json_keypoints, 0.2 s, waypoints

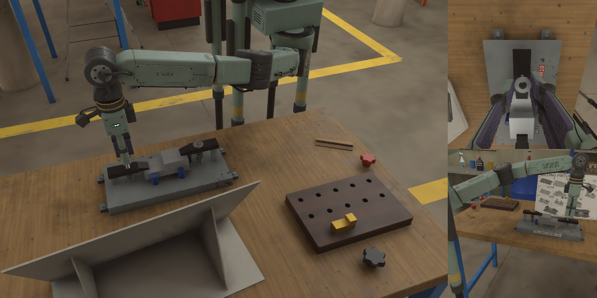R 460 -598 120, 0 1 -100, -100 5 0, 25. Base. Camera 1218 -601 731, -72 26 -65, 36 93 -2
{"arm": {"points": [459.4, -598.8, 240.0, 482.1, -599.1, 120.1, 437.1, -596.9, 120.0]}, "base": [0.0, 0.0, 0.000]}

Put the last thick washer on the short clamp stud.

{"arm": {"points": [460.8, -598.7, 236.0, 478.7, -598.9, 116.0, 443.3, -597.2, 116.0]}, "base": [-0.1, -0.1, -0.001]}
